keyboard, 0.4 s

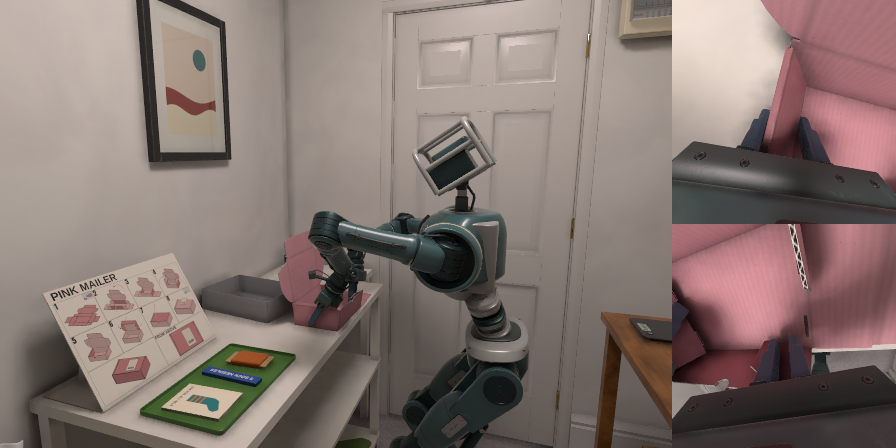R 55 539 1503, -9 97 -24, 33 25 91, 14. L -73 547 1356, -49 85 17, 35 1 94, 40. Base. Camera 574, 0 17 99, 100 1 0

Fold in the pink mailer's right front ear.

L> r31 w5 i3 e2 z14
